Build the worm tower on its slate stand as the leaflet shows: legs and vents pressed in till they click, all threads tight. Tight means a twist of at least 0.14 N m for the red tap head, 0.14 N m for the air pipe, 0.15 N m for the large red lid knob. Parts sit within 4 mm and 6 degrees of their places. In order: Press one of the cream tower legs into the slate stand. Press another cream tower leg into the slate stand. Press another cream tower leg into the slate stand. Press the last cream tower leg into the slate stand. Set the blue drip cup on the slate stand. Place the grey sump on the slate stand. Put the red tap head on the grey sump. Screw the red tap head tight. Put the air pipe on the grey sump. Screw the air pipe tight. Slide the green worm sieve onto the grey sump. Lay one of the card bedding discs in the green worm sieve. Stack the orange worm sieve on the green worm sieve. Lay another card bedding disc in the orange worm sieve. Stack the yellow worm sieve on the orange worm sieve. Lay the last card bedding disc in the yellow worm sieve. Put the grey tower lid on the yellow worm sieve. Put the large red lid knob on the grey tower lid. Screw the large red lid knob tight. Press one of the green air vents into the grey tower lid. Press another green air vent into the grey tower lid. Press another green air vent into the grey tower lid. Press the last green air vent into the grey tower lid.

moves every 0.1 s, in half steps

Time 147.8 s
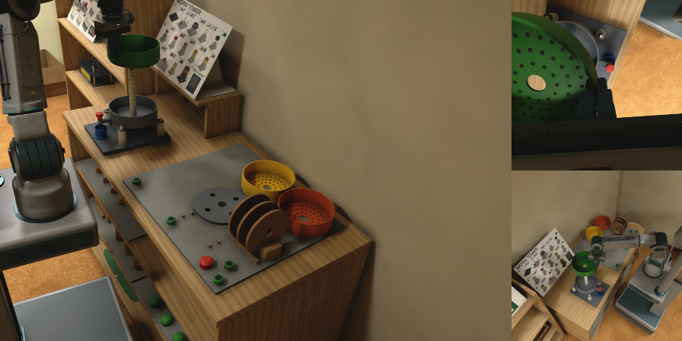C535 R394650614501600500446500416002e358587534

R481526506
R495510502
hold
hold
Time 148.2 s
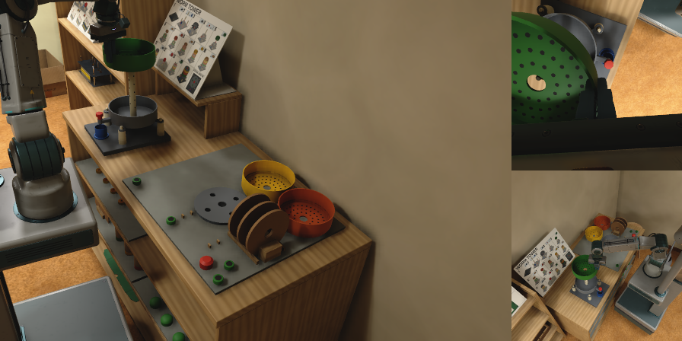C535 R392654615500600500446500416002e357588534

R504512500
R507526501502498499500
R505538502
R503542501502500499500
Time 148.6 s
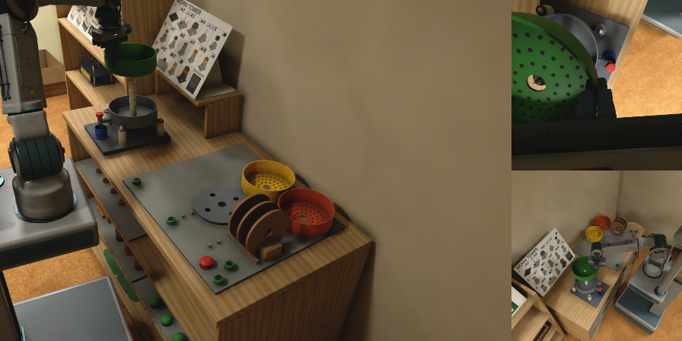C535 R393660615500600500446500416002e357588535

R500554500
R500564500498500501500
R500576500496500502500
R500584500497500503500
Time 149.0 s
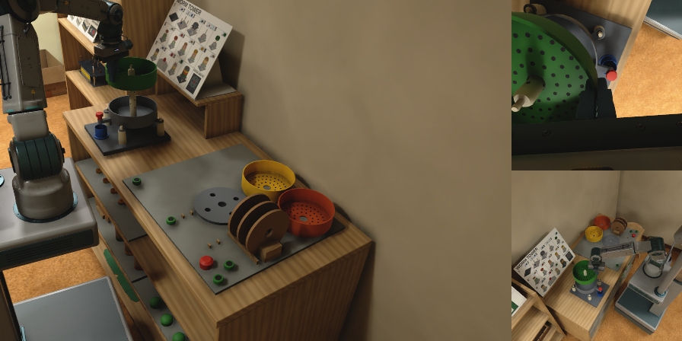C535 R392674615499600498446498416002e355590539

R500586500497500503500e489526540
R502586499496500502500
R500576500496500502500
R500562500
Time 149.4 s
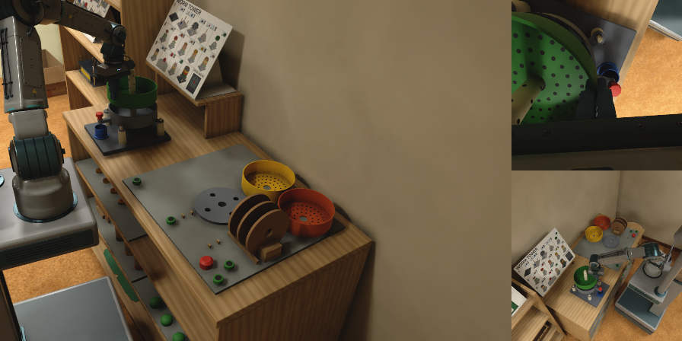C535 R392690615497600495447494416002e354596548

R502540499
R500522500500500500500
R500508500
R501504502
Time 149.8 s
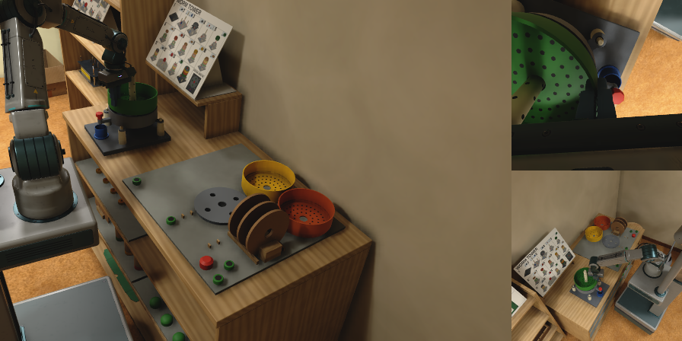C535 R393695615496600495447493416002e354598550

R502504504
R501504502504500498500
R500508500505500496500
R498510496508500494500
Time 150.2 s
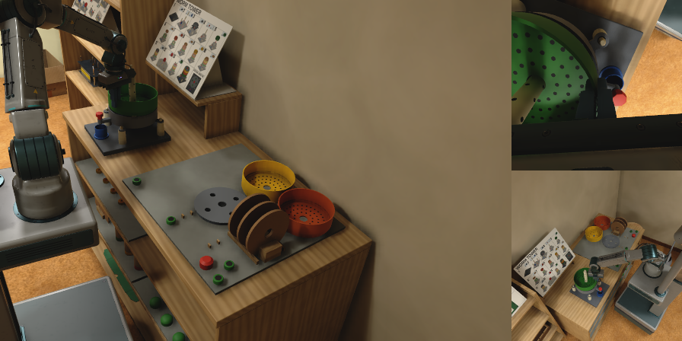C535 R393697616498600496446496416002e353598551

R498514496508500494500
R499512498507500497500
R501510497
R499508498504500498500
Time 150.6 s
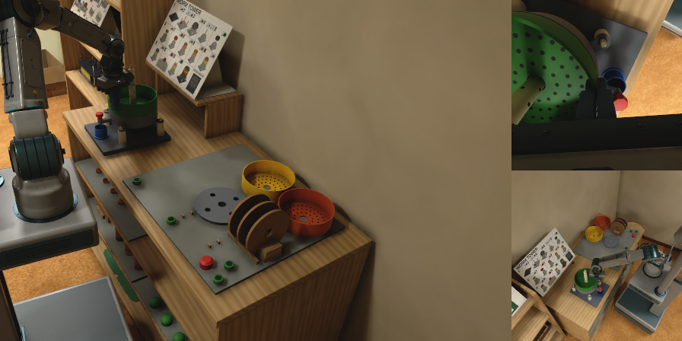C535 R393699615500600500446500416002e353598549

hold
hold
R500504500
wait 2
R500502500
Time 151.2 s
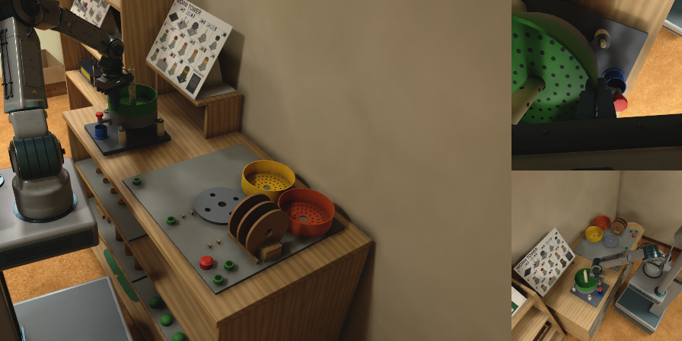C535 R392699615500600501446501416002e352597549

R500500500500500500522
hold
hold
hold
R500494500
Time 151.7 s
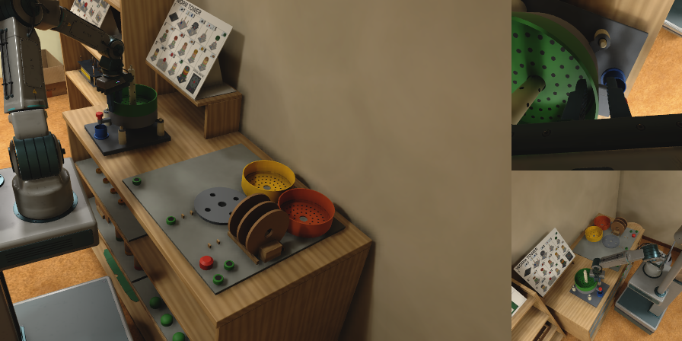C535 R392699615500600501446501416024e352597549

R500470500
R505444496500498500500
R525434478500492500500
R550440456500486500500
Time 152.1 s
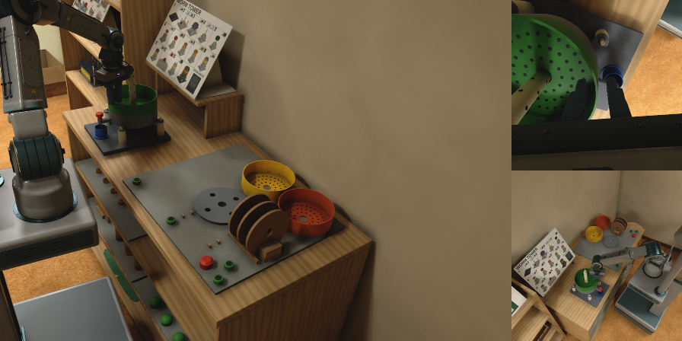C535 R393692615500600501447501415024e354593544

R572464435500480500500e537466455
R582488424500478500500
R586502423500476500500
R588502422500476500500
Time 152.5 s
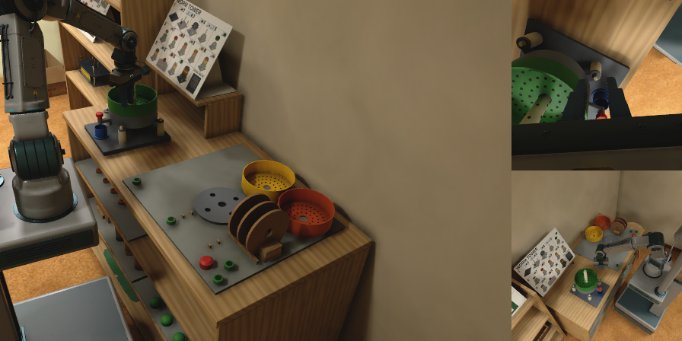C535 R410686600500600501462501408024e363587536

R588502422500476500500
R587502420497476499500
R588504422497476499500
R588502422499474498500e537494484
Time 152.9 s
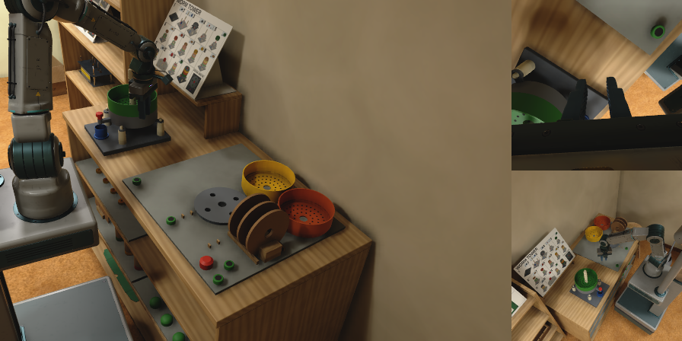C535 R427687584500600501478501402024e373584530

R588502422500474500500
R587502420500476500500
R587504420499476498500
R588502422499476498500
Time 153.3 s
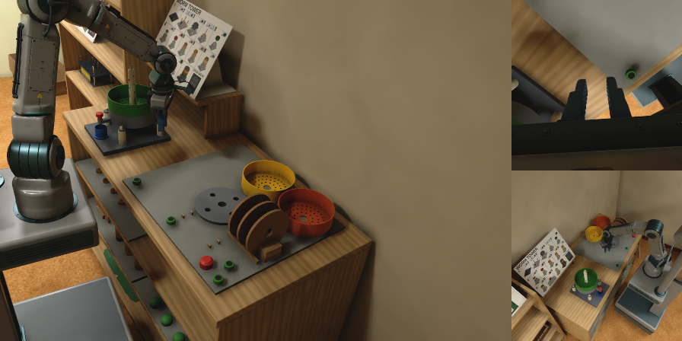C535 R445687567499600501496501400024e381583527

R586502423499476498500
R588502422500476500500
R588504422500474500500
R588502422499474498503e552514514
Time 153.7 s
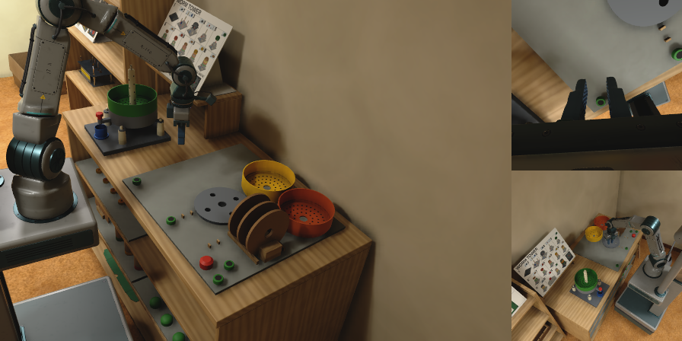C535 R462688551499600501513501401024e390584528

R588504422497476499500
R588502422499476498500
R588502422500476500500
R587502420499474498500
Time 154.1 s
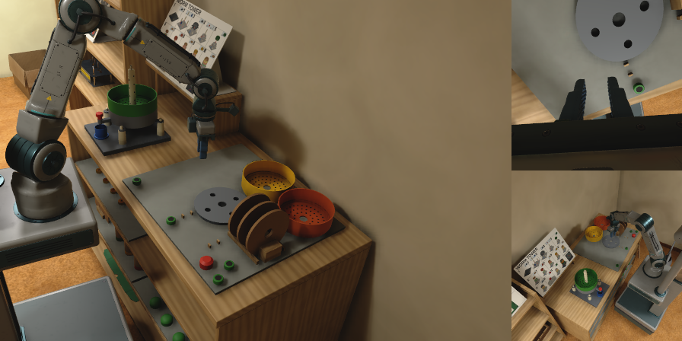C535 R480688536499600501530501405027e403588530

R587502420499474498500
R586504423499476498500
R588502422500476500500e574534489
R588502422500476500500e577538486
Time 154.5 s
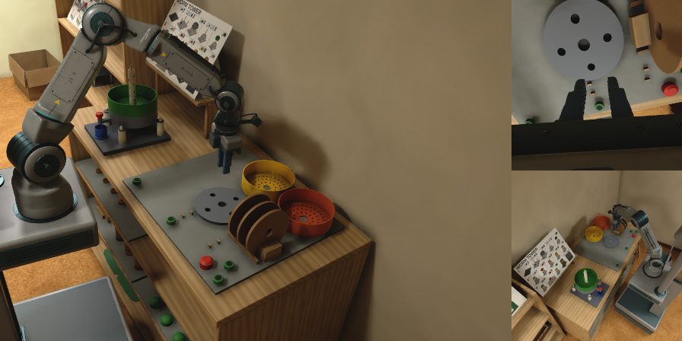C535 R498689519499600500546501411027e418594527

R588502422499476498500e577540477
R584504423499476498500e574540470
R569502434499480498500e563536470
R553502451500484500500
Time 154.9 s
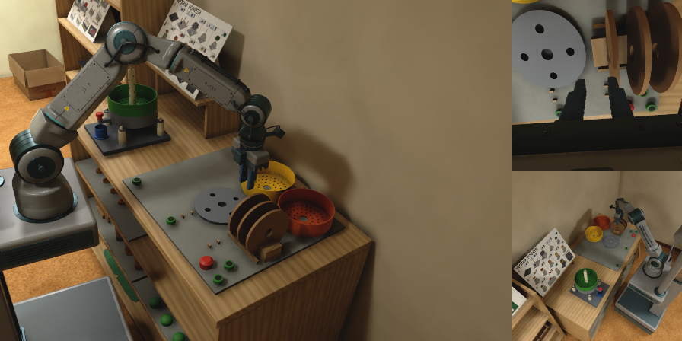C535 R514690504499600500560500420027e433602522

R530500474
hold
hold
hold
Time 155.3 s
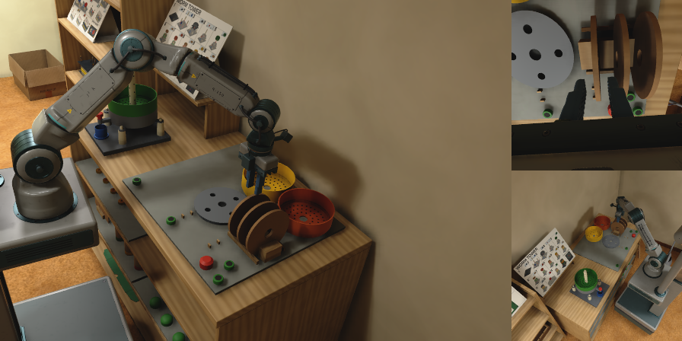C535 R518690501499600500563501422027e436604520

hold
R500518500499502498500
R499536503501504497500
R499546503
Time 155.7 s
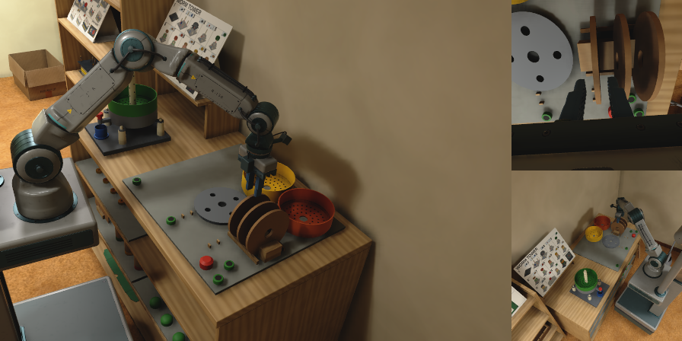C535 R518693501500600500562500422027e437605520

R501538502
R500524500
hold
hold
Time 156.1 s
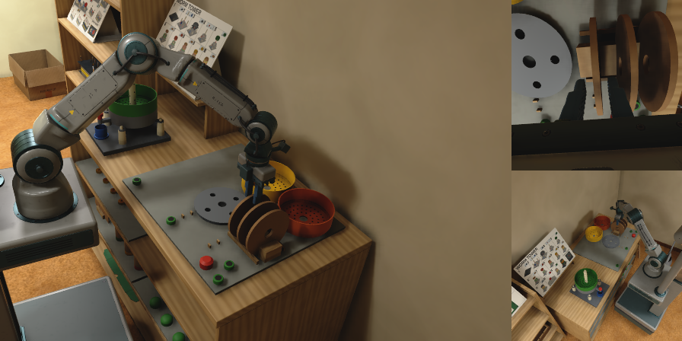C535 R518698501500600500562500421027e438606521

R500498500500500500473
hold
hold
hold
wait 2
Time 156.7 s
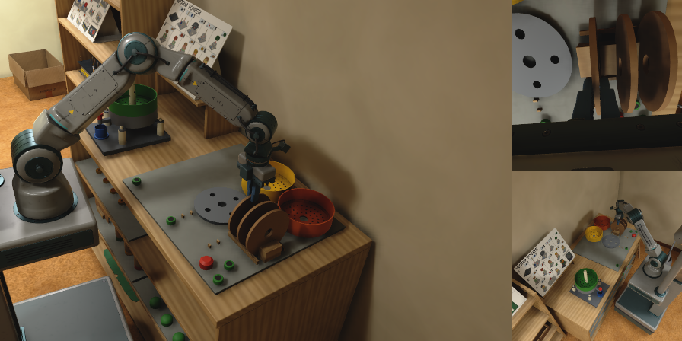C535 R518698501500600500562500421007e438606521

R500472500
R497442503
R486416513503500503500
R470416531508500508500
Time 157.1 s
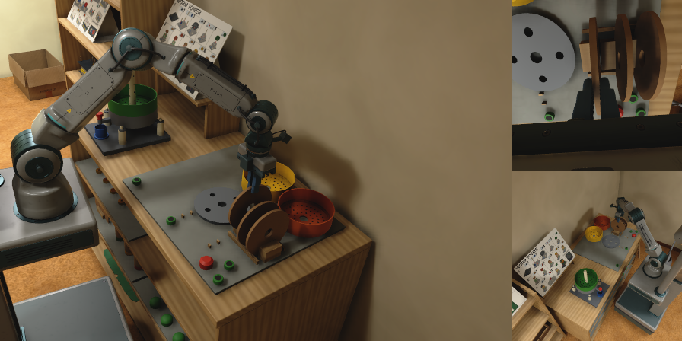C535 R517689502500600501561501421007e435603520

R449432558517502514500e462470499
R431456576523504518500e460470503
R421470587527504521500e459470501
R417474589527502521500e459470496
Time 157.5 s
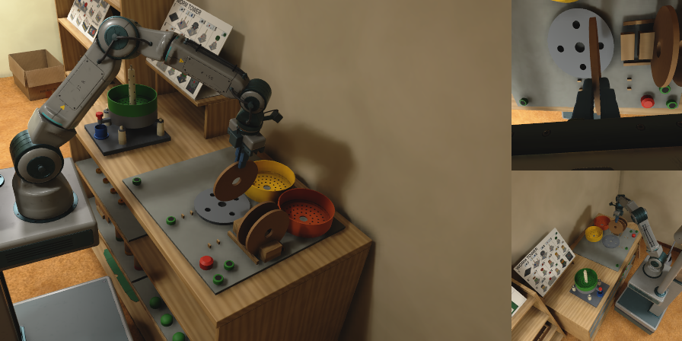C535 R505678516490598515559518421007e427596520

R417474589527502521500e461474495
R417474589527504521500
R419472588529504520500
R420472590529504520500
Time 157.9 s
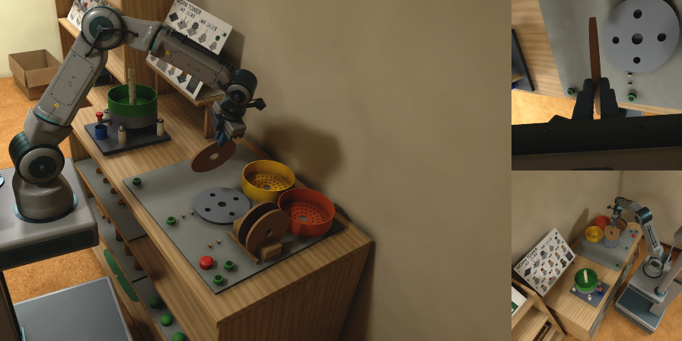C535 R488673534477592533553540426007e418591518

R420472590529504520500
R418472591529504520500
R417472589529502520500
R419470588529502520500
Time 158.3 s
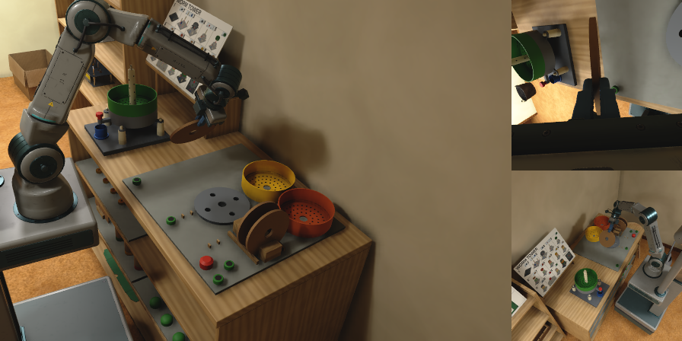C535 R472667552467580551545561434007e410586516

R421470587529504520500
R421470587529504520500e467488499
R422470587528504518500
R423470589528504518500
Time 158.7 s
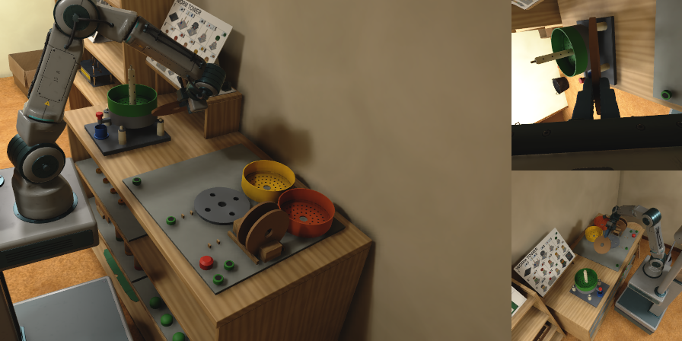C535 R456661570459563566534578447007e403584515

R422468585530504518500
R422468585530504518500
R422468585530504518500
R422470587530504518500
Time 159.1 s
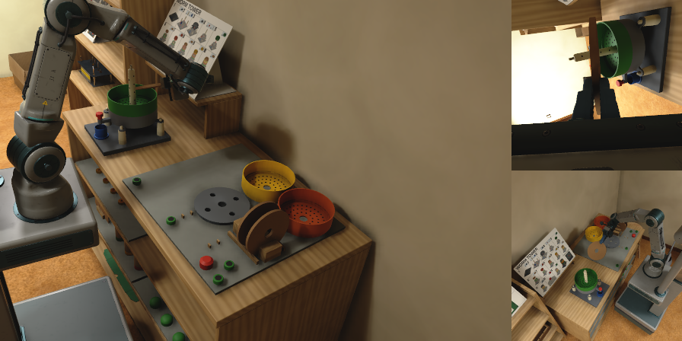C535 R440654588454543577523590463007e398582514

R422472585530504518500
R422474585530502518500
R423480584530504518500
R425492583530504518500
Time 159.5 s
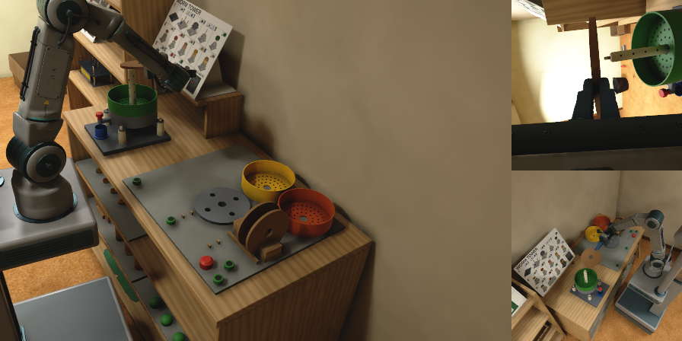C535 R426649603452524584512597480007e396582516

R428516580527504517500
R437538569524504514500e519526568
R457552547517502510500e524530568
R477554523511502504500
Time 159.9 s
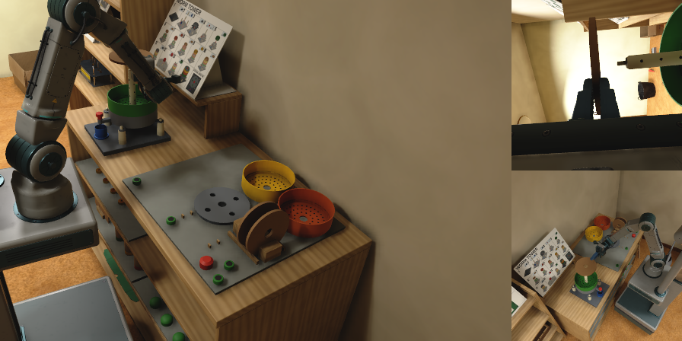C535 R412655619453502588501600498007e399586528

R494536507
R498514501
hold
hold
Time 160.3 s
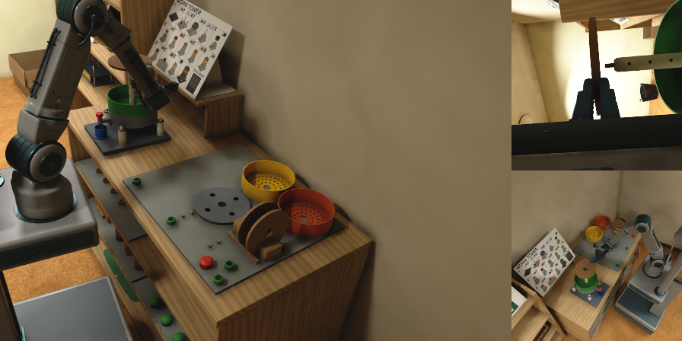C535 R411660620453500588501600500007e401589532

hold
R501516502
R502532504501498502500
R503546503
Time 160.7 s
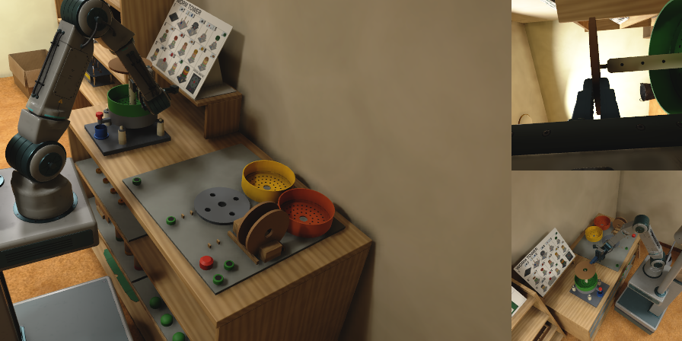C535 R411664621452500588500600500007e403590534

R503550501498500501500
R500552500495500498500
R498554501489500494500
R498554501480500489500
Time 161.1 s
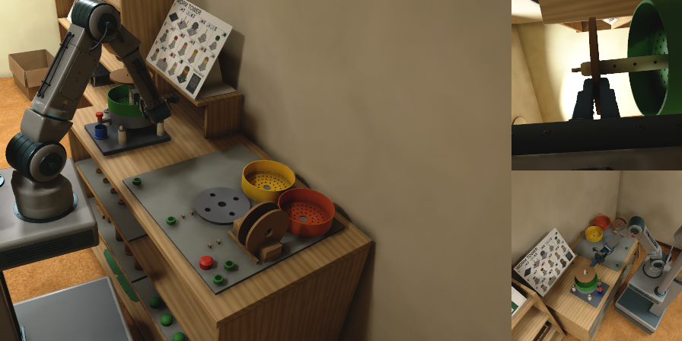C535 R411675621453505588502600495007e406595539

R498552501471500484500
R497548503465500480500
R498548505465500480510
R498544505465500480504
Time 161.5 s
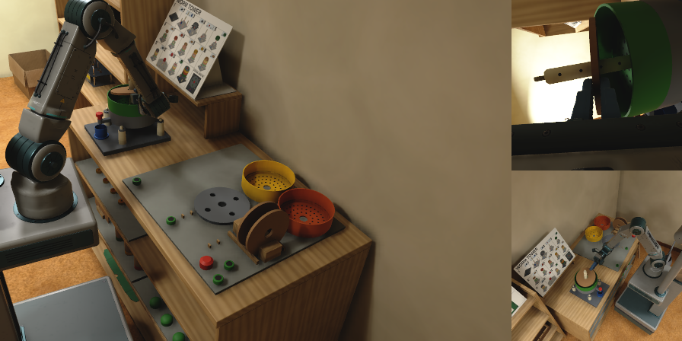C535 R411685621455531584515595473016e403593539

R498538505465500480514
R497524503465502480500
R498512501465502480511
R499506498465500480500
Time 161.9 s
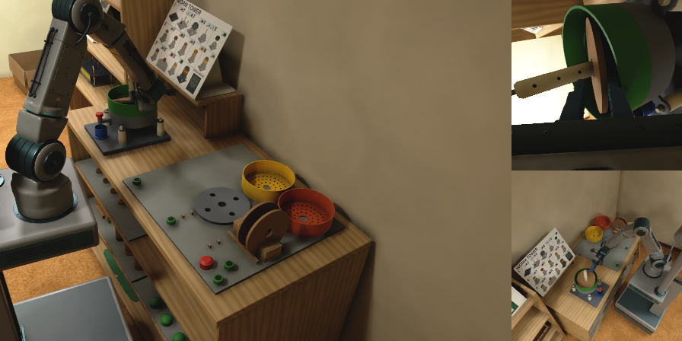C535 R410689622461556573526583451026e396590537

R502506499465500480500
R502508499466500482500e464492498
R502510499466500482500
R500510500465500480500
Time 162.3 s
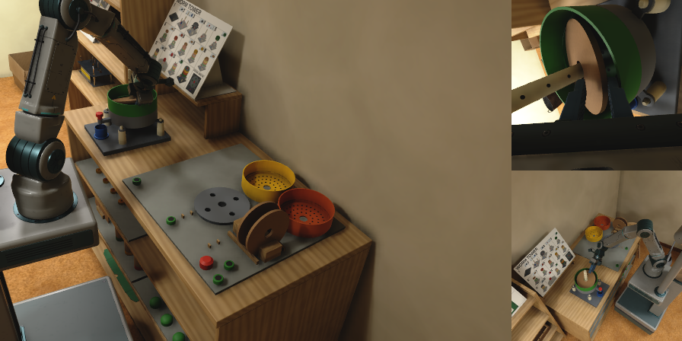C535 R411691622469576557536565433026e389588536

R500510500465500480500
R501508497466500482503
R502508495469500483500
R502500495476502486500
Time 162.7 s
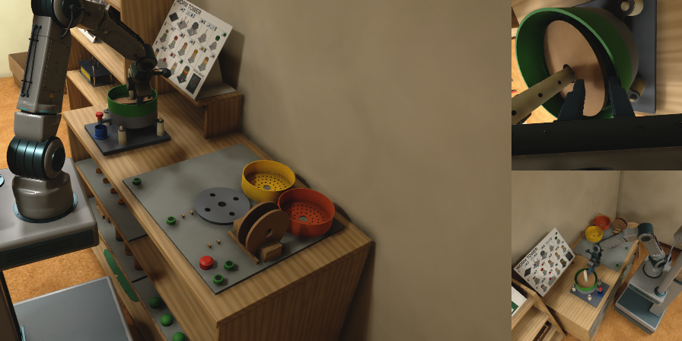C535 R411692621479590538543543421029e383588539

R502492495483502490500
R502482495
R503478497
R501484497
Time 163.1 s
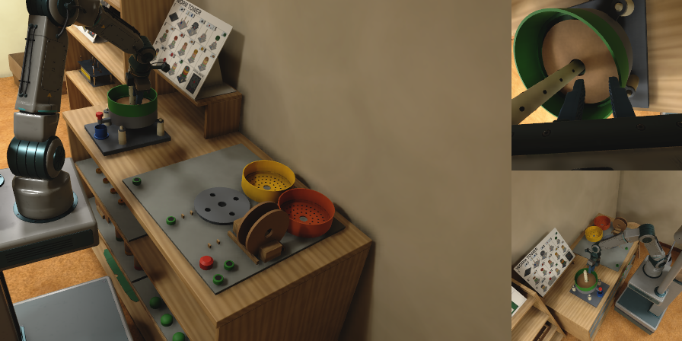C535 R411689620482593533543537418029e381588539

hold
hold
R500500500
hold
R502484499
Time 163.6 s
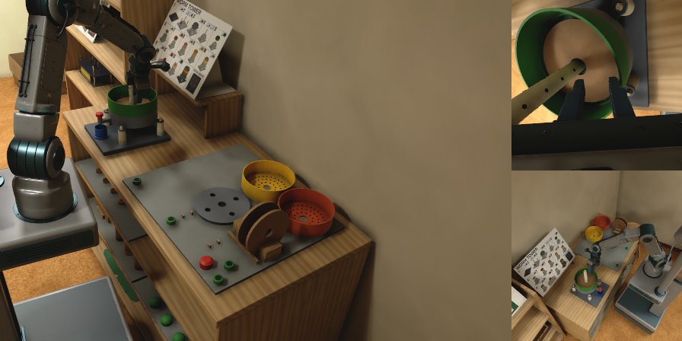C535 R411689620482593533543537418029e380588538

R505458498500498500500
R525450482499494498500
R556468458497488497500
R584498439494482496500
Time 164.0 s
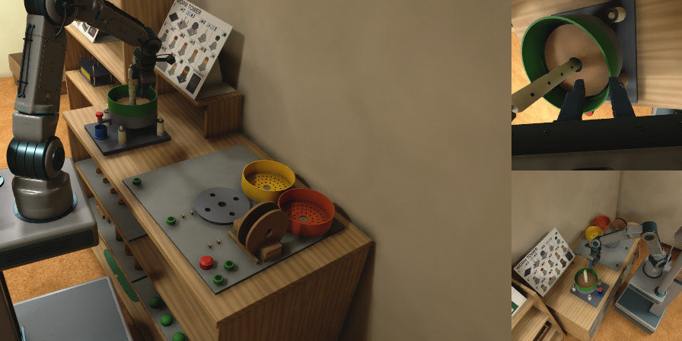C535 R418681615482593531548536420029e382586534

R595516432492480497500
R594524430492480497497e534510513
R594526430493480494497
R592526431493480494500
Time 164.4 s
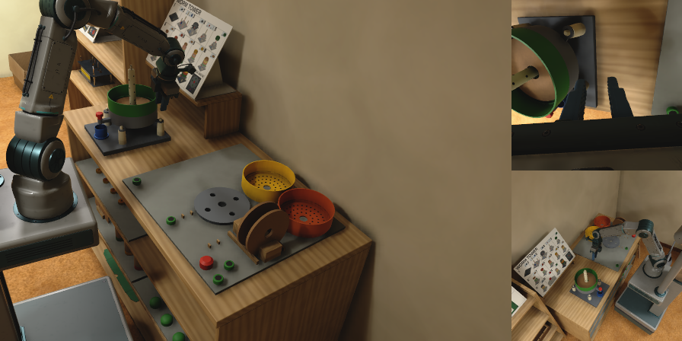C535 R438686601481595523561530426026e389588536

R595526432493480494500
R595524432493480494500
R595524432495480493500
R595526432495480493500
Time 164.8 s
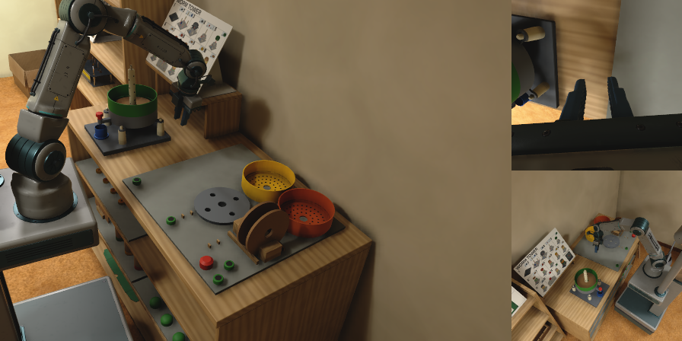C535 R457691587481597517571525435026e399591538

R595526432495480493500e550526515
R595526432494480492500
R593524433494480492500
R595524432495480493497
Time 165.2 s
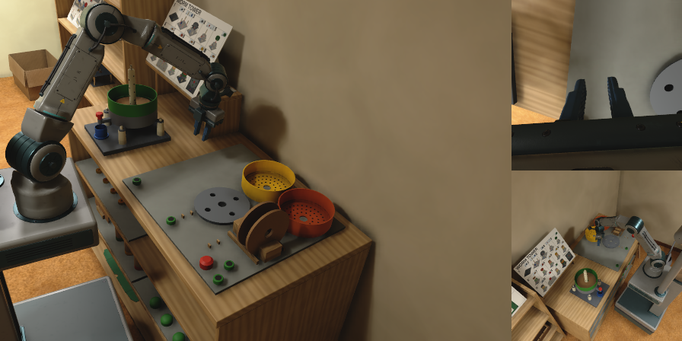C535 R475696573484598511581519445026e410596540

R596526431495480493497
R596526431497480493500
R595524432496480491500
R595524432496482491500e559540494
